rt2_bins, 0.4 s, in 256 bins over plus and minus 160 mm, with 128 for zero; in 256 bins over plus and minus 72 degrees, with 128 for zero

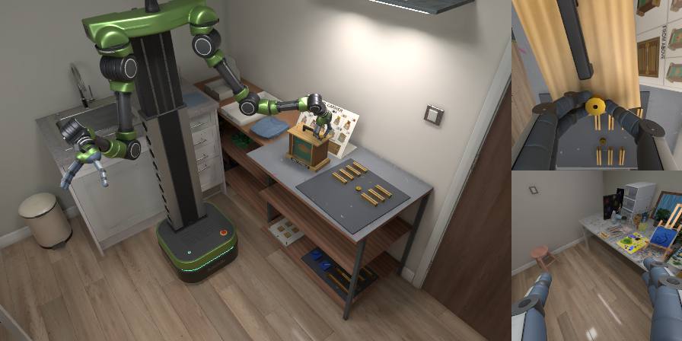R 473 -557 499, 71 -50 -50, -57 -82 0, 126, tips 0 -75 146, 12 74 147, -12 74 147. L 505 641 209, -1 -2 -100, 17 99 -2, 16, tips 0 17 145, 12 -16 146, -12 -16 146. Base. Camera 1652 -628 1331, -64 45 -63, 60 80 -4

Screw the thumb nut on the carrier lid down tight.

0 128 128 128 128 128 128 0 128 128 128 128 128 128 128 128 128 128 128 128 129 127 106 253 128 128 128 128 128 128 128 128 128 128 128 128
